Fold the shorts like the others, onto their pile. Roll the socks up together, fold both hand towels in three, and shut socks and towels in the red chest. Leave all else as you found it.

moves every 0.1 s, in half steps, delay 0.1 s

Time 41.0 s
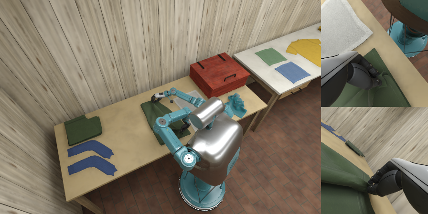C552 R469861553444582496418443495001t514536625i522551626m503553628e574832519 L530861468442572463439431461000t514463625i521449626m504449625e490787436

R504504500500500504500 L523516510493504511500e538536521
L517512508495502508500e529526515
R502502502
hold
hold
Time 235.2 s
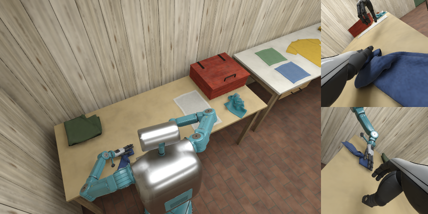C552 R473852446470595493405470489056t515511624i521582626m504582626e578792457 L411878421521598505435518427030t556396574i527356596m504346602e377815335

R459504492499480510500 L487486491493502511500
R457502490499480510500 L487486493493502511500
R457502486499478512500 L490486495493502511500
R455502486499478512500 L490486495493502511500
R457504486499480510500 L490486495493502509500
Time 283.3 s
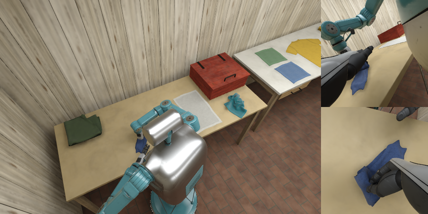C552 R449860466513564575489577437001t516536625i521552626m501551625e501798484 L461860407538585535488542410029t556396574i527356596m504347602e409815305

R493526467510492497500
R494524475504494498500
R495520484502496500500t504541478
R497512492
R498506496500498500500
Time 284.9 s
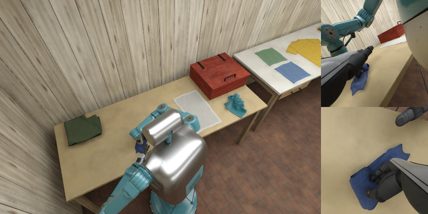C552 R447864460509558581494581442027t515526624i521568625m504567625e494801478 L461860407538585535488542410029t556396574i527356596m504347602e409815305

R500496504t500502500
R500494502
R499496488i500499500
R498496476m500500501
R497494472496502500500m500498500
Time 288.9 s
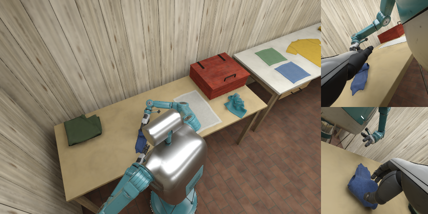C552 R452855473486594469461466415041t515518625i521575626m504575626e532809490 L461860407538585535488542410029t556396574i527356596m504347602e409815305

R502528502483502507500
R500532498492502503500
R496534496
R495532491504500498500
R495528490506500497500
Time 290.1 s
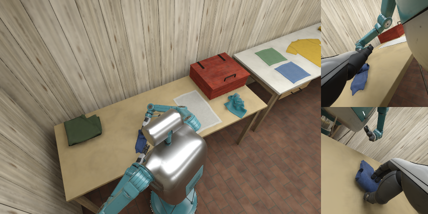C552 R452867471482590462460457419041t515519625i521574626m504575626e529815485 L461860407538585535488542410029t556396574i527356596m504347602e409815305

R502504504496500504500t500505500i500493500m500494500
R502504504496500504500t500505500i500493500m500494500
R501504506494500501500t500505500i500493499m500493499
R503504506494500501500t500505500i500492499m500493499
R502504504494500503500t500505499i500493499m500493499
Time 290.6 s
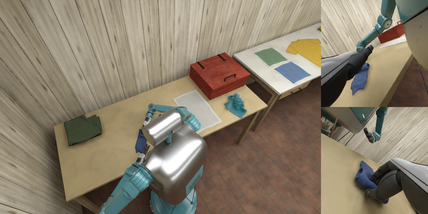C552 R452867472479588457461452421022t515528625i521564626m504566626e528816485 L461860407538585535488542410029t556396574i527356596m504347602e409815305

R502504504494500503500t500506500i500494500m500494500
R502504504496500502500i500493499m500493499
R503506506496500502500t500506499i500492499m500498499 L500500500
R503508506496500502500t500505499i500496499m500496499
R502508504496500502500t501518494i499488495m501491496
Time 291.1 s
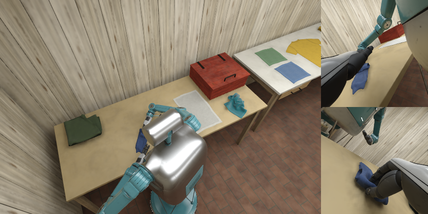C552 R453868473476585452463447424014t516531626i521559626m504561627e527817484 L461860407538585535488542410029t556396574i527356596m504347602e409815305

R502508504496500502500t503531487i498478490m501486494
R502508504494500501500t504539480i498472486m501483492
R502508504496500502500
R502508502498500502500
hold
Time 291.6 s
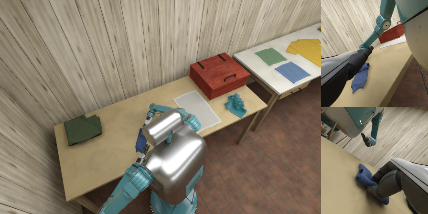C552 R453868474474581448464442427008t516536624i520558626m504560626e524817483 L461860407538585535488542410029t556396574i527356596m504347602e409815305

Rt504536481
hold
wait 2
R502502500504500496500
R502498502509500495500
R502494504513498491500
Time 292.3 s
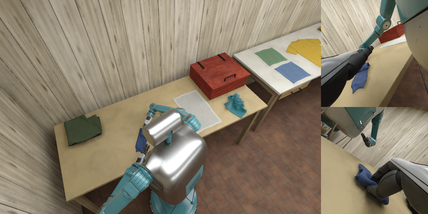C552 R453868474474582449464443426008t516536624i521558626m504560626e524817483 L461860407538585535488542410029t556396574i527356596m504347602e409815305

R501488506517498489500
R499484506521498490500
R500480504523496488500t504537481e518474524
R500478502525496488500
R498480500527496488500i498473487
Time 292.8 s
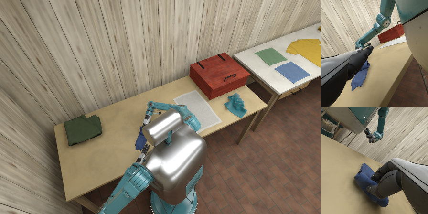C552 R453864476484592464461460417007t517536624i521557626m504558625e529813487 L461860407538585535488542410029t556396574i527356596m504347602e409815305

R498480496529494489500
R499482494529494489500
R499484494527494488500m500486493
R497484494527494488500t503538480
R497486494527494488500i498474487
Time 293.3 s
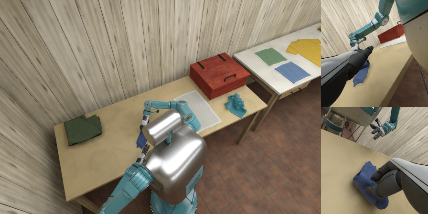C552 R453860476496599489463488408006t517535624i521556626m503556625e530807491 L461860407538585535488542410029t556396574i527356596m504347602e409815305

R499490492529494489500m502487494
R499492492529494491500t503539480i498474487
R497494492529494491500
R497498490529494491500i498474487
R499498488529494491500
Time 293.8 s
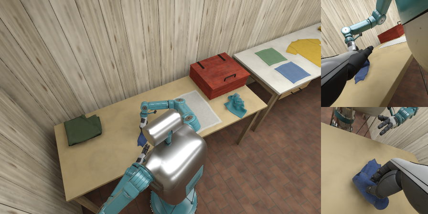C552 R453857475505599515468516407006t517534625i521555625m504555625e526802493 L461860407538585535488542410029t556396574i527356596m504347602e409815305

R499500488529494491500t503541479
R497500486529494491500
R495500486529494491500m501488494e468486495
R497502486529494491500
R497502486529494493500
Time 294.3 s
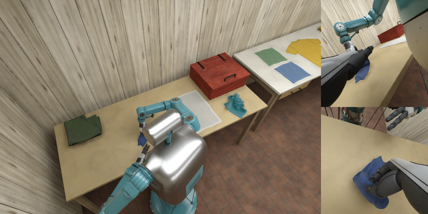C552 R453857472512590542476543413006t518533625i522554625m505554624e518800492 L461860407538585535488542410029t556396574i527356596m504347602e409815305

R498502482529492493500
R496504482529492493500
R496508480529492493500
R496512478529492493500i497475487
R495516471529492495500
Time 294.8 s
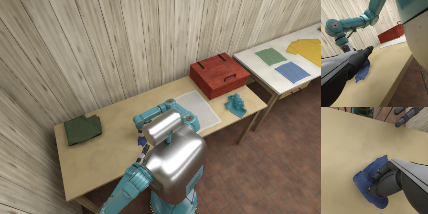C552 R452858468514575565485566427005t518533625i522554625m506554624e509799489 L461860407538585535488542410029t556396574i527356596m504347602e409815305

R493522463529490495500
R492526455524490496500
R494528459516492497500m499489495
R495526469508494499500
R496522480
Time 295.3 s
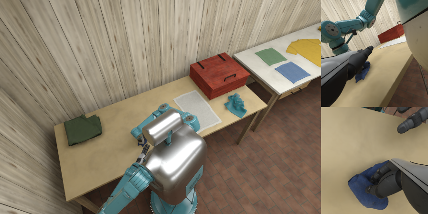C552 R450863460512560580493580441005t518533625i522553625m506553624e497802479 L461860407538585535488542410029t556396574i527356596m504347602e409815305

R497518486500496500500
R499510492
hold
R500500500500500500500t503543478
hold
Rt502542479
Rt501535484i498482490m499494496
R500496502t499515494i499497497m499504499
R500494504t497498498i500511500m499512501
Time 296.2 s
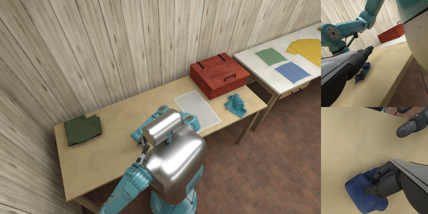C552 R449866457510558581494581442005t518533625i521553625m505553624e496804477 L461860407538585535488542410029t556396574i527356596m504347602e409815305

R500494504t497493499i500513500m500513501
R500496504t498491500i500511500m500511501
R500496502t498493500i500507500m500510501
R500496502t499498500i500501500m500508502
R502496502t500501500m500507502
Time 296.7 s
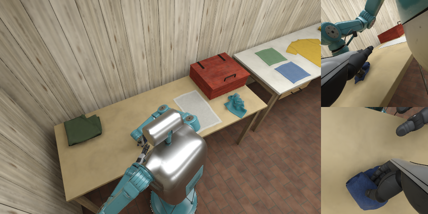C552 R449865458510558581494581442026t515526624i521568625m504565624e496803477 L461860407538585535488542410029t556396574i527356596m504347602e409815305

R502496504t501505500i500499500m500503501
R500496502t502513498i500495499m500497500
R499496490t502520494i500490497m500493498
R498498476i500490497m500493498
R497496472498500500500t500507498i500495499m500496499
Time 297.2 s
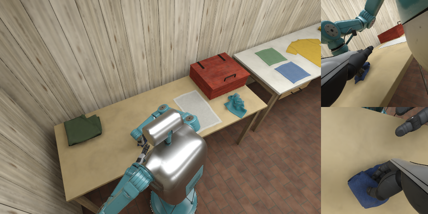C552 R449863457510558581494581442013t516537622i521563624m504565625e496803478 L461860407538585535488542410029t556396574i527356596m504347602e409815305

R498492476494502501500t500501500i500499500m500499500
R497480486486504503500t500498501
R498472498478504504500t500498501i500500501m500499500
R500466504474504504500t500498501i500501501
R502466504472506503500t500498501
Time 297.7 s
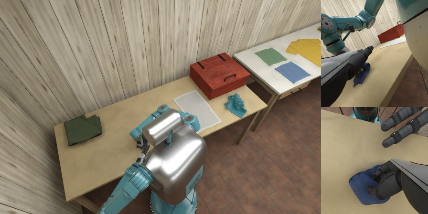C552 R449860452510566574492575434014t516535623i521564624m504564624e496803478 L461860407538585535488542410029t556396574i527356596m504347602e409815305

R500472504471506505500
R499480506473506506500
R501486508473506506500m500500501
R501488508473506506500t500499500
R501490512473506508500
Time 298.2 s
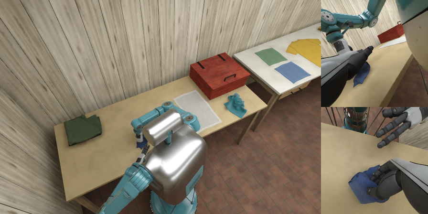C552 R449854453510584554484555418016t515533624i521564625m504564625e504802485 L461860407538585535488542410029t556396574i527356596m504347602e409815305

R501492514473506508500t500494500i500502500m500503500
R502492518473506508500
R502492520473506506500e537498517
R504494522473506506500
R504494524473508508500
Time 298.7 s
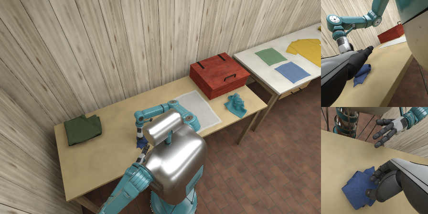C552 R449852456506595531477532408024t515528624i521566625m504566625e514802489 L461860407538585535488542410029t556396574i527356596m504347602e409815305

R504494526473508508500
R504496526473506508500
R503496528473506506500
R503498530473506506500
R503498530475506506500
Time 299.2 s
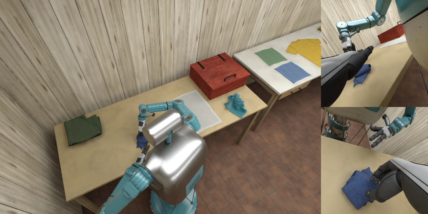C552 R450850462501600506469506405024t515527624i521566625m504567625e524804492 L461860407538585535488542410029t556396574i527356596m504347602e409815305

R504500526479504506500
R504500520484504505500
R503502516488504503500
R501500510494502501500
hold
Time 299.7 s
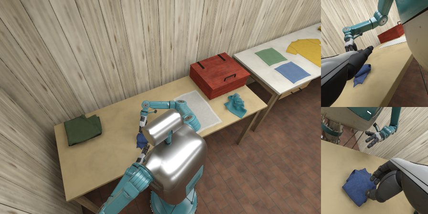C552 R451850468496599488466487407024t515527624i521566625m504567625e528806491 L461860407538585535488542410029t556396574i527356596m504347602e409815305

hold
R502506498498500502500t500497500i500503500m500502500
R502512496494502501500t500492500i500508500m500508500
R503518492492504503500t500491500i500509500m500509500
R503520490490504505500
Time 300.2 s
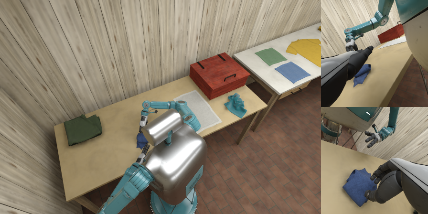C552 R451852467494599484465483408035t515522624i521572625m504572625e529807491 L461860407538585535488542410029t556396574i527356596m504347602e409815305

R505522492490504505500
R503522492490504503500
R503524492490504503500
R501524492490504505500
R501526492490504505500
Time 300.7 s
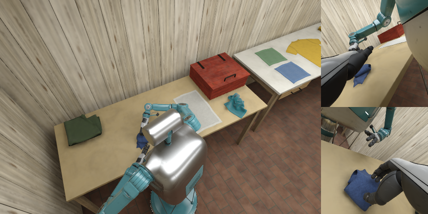C552 R452858465489596475462473412043t515518624i521576625m504576625e531811489 L461860407538585535488542410029t556396574i527356596m504347602e409815305

R499526492
R497526492500502500500
R497526490506502497500
R497524490508500497500
R497518492506500497500
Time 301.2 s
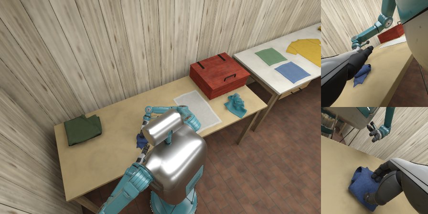C552 R451865462488596474460472413043t515518624i521576625m504576625e532815486 L461860407538585535488542410029t556396574i527356596m504347602e409815305

R498510496
hold
hold
R500502504500500502500t500505501i500496501m500495500
R499502506498500504500i500496500
R501502506496500502500t500505500i500495500m500495500
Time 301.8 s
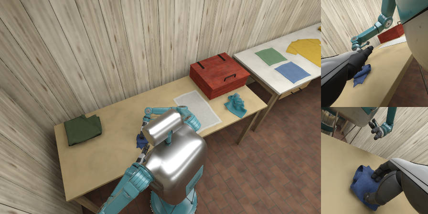C552 R451866462489596476460474412041t515519624i521575625m504575625e531815486 L461860407538585535488542410029t556396574i527356596m504347602e409815305

R503504506496500502500t500505500i500494500m500495500
R501504506496500502500t500505500m500495500
R501502506496500502500i500494500m500494500
R504502504496500502500t500505500i500493500m500494500
R504502504494500501500t500505500i500493500m500494500
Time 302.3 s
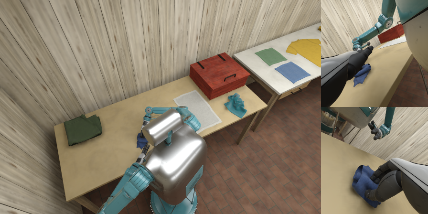C552 R451867463487595472461470413028t515526625i521569626m504569626e531816485 L461860407538585535488542410029t556396574i527356596m504347602e409815305

R503504506494500501500t500505499i500493499m500494499
R501504506496500502500t500506499i500492499m500493499
R502504504496500502500i500493499m500493499
R502504504496500504500i499493499
R504504504496500502500t500505500i499493499m500494499
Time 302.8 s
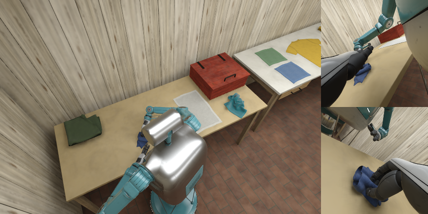C552 R452867464485593467462464415015t515531624i522560626m504561626e531817485 L461860407538585535488542410029t556396574i527356596m504347602e409815305

R503506506496500502500i500498499m500493499
R501506506496500502500t500506500m500493499
R502506504496500502500t501510497i500491497m500495497
Rt502524491i498481494m500490495
Rt504536482i498473488m501485492
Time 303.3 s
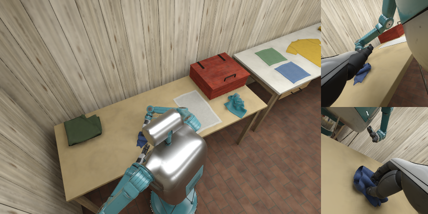C552 R452867465483591463463459417011t515533625i522559626m504558627e531817484 L461860407538585535488542410029t556396574i527356596m504347602e409815305

Rt505538480i498471486m501484492
Rt505537481
hold
Ri498471486
Rt505538481
Rm502484492
Rt505538480
Ri497471485
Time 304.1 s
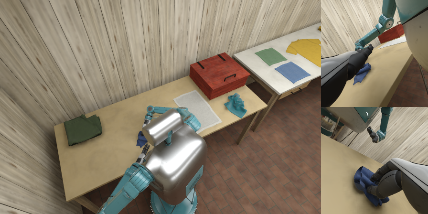C552 R452867465483591463463459417006t515535624i521556626m502557626e531818484 L461860407538585535488542410029t556396574i527356596m504347602e409815305

Rm504485493
Rt505539480
hold
Rt505539480
Ri497470485m502484492 L500500500
R502502502504498498500 L498500496498500498500
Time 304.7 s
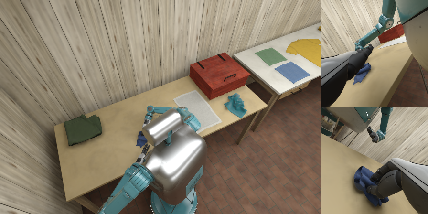C552 R452867465483591463463459417006t515535624i522556626m503556626e531818484 L461860407538585535488542410029t556396574i527356596m504347602e409815305

R502496502509498495500i497470485e503486512 L497498492
R502488504515500493500 L495498490
R502480504521500492500 L493496487500500498500
R502474504525498490500t505540479 L493496485
R500474502527498488500t505541479 L493496485500500498500
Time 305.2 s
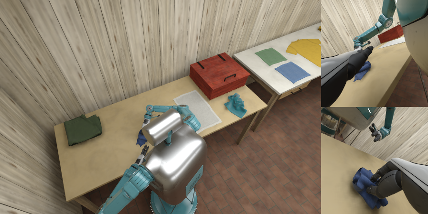C552 R453864467488596474462471412006t515534625i521555626m501554625e532814487 L459859404540585534489541410029t556396574i527356596m504347602e408812303

R498476500527498486500i497471485 L495498486498500498500
R498478498527498486500 L495498486
R498480498529498489500i497471485m504486493 L495498486498498498500
R498482496529496489500m504486493 L495498488
R498484496527496488500 L497498492500500498500
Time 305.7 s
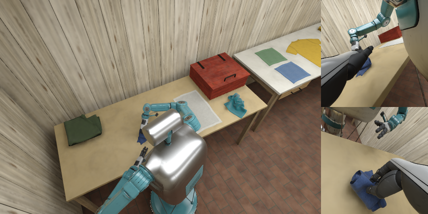C552 R453859468499600497461497408005t516534625i522554626m502554625e530808491 L458859401541585534490541409029t556396574i527356596m504347602e407808300

R498486496527498488500
R498492496529498489500
R498496496529498489500
R499498492529496489500
R497500490529496489500
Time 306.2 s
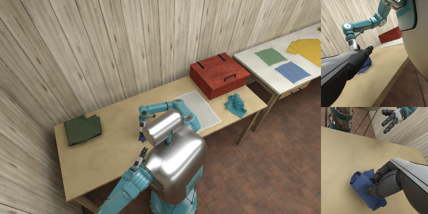C552 R453856467510596526465528411005t516533625i522553626m505553626e523803492 L458859400542584534491541409029t556396574i527356596m504347602e406807299

R493502485529498491500
R492502481529498491500
R492502479529496491500
R492502477529496489500
R490504477529498489500
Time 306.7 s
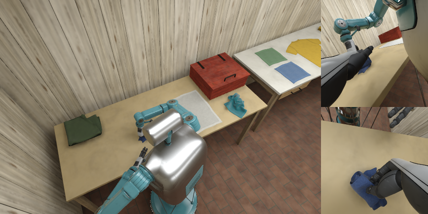C552 R452856464518584551472554421005t516533625i521553626m505553625e512802489 L458859400542584534491541409029t556396574i527356596m504347602e406807299

R490506477529498491500m500486493
R492508479527498492500
R492510481523498492500
R493510483519498494500
R495508488514498495500i497472486
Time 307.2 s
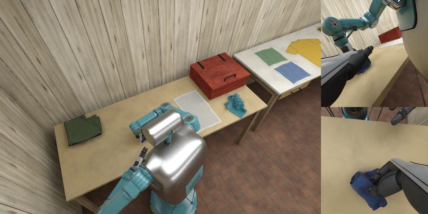C552 R449857459523568570478574436004t516533625i521553626m503552625e500801482 L458859400542584534491541409029t556396574i527356596m504347602e406807299

R499504494
Rt505543478i497472485
R500502500m502486492
hold
hold
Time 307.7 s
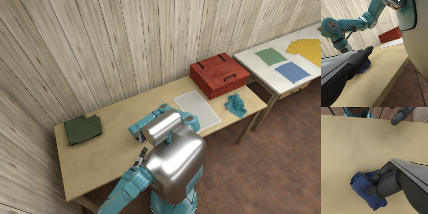C552 R449858458524564573480577439004t515533625i521552626m503552625e496802479 L458859400542584534491541409029t556396574i527356596m504347602e406807299

hold
R499502494502500498500
R495504488
R493508483504498498500
R493510483504498498500
R493510483506498499500e483498484
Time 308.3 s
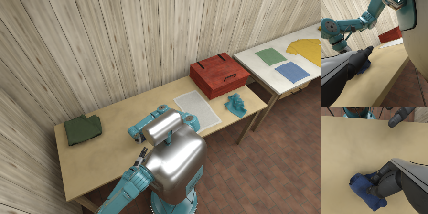C552 R448859455524562574481578441004t515533625i521552626m503552625e494802477 L458859400542584534491541409029t556396574i527356596m504347602e406807299

R493510483
R493512483504498500500
R493514485
R493514485502498498500
R495516486
